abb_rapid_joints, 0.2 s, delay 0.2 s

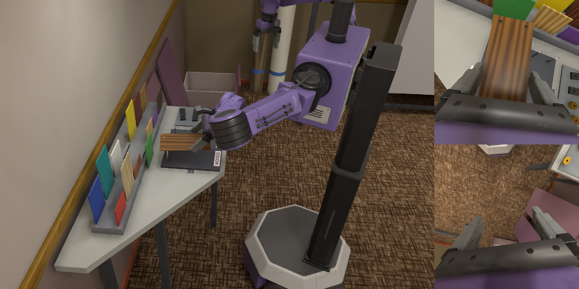R joints 156 73 35 129 75 105 -128, 383 -291 257, 0 0 -100, 62 79 0, 94. L joints 97 72 54 141 -126 -91 -37, 429 276 99, 59 23 -77, 49 -86 12, 88. Torso joints 774. Base. Camera -114 1199 935, 34 -70 -63, -89 -45 2
T_ROB_R: MoveAbsJ [155.8,72.9,34.7,129.0,74.8,105.4,-128.1], vmax, fine, tool0;
T_ROB_R: g_MoveTo 94.0;
T_ROB_L: MoveAbsJ [97.3,72.1,53.5,140.6,-126.0,-91.0,-37.2], vmax, fine, tool0;
T_ROB_L: g_MoveTo 87.9;
Set_torso [774.0];
Set_base [0.0,0.0,0.0];

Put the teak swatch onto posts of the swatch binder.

T_ROB_L: MoveAbsJ [97.0,69.5,51.5,140.4,-124.5,-91.7,-44.0], vmax, fine, tool0;
T_ROB_L: g_MoveTo 80.0;
Set_base [0.2,0.0,0.0];
